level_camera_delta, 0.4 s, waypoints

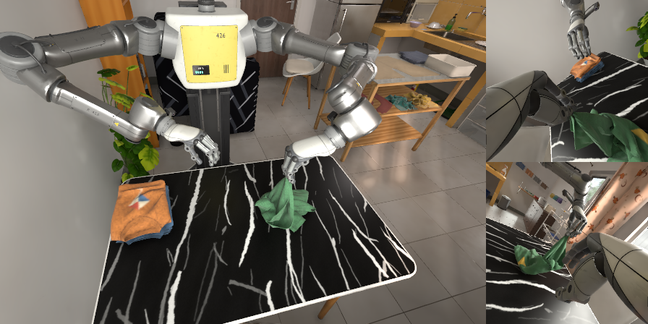R -97 497 555, 42 89 -16, 83 -45 -32, 50, tips 13 18 134, 25 84 136, 7 84 136, -12 84 131. L 158 470 472, -16 99 -4, 96 17 21, 0, tips 19 -55 131, 28 -58 137, 6 -47 133, -11 -51 132. Base. Camera 1461, 3 67 74, 100 -4 0

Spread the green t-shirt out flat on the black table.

R506492504498495495501t500500500i500500500r500500500 L515442515499499510501t504468479i489531484m499509494r500500500 B500500500
